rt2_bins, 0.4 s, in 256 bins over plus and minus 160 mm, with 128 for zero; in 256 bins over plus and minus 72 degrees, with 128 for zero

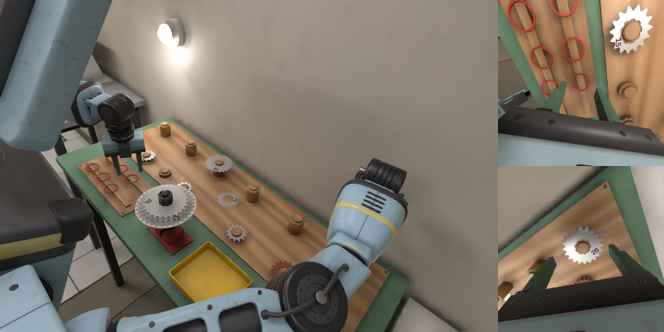R 661 -377 92, 0 1 -100, -34 -94 -1, 99. L 422 254 51, 0 0 -100, 91 -42 0, 52. Base. Camera 139 -455 652, 61 49 -62, 69 -72 10

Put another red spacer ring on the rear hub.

0 128 128 128 128 128 128 25 128 128 113 128 128 128 134 128 128 128
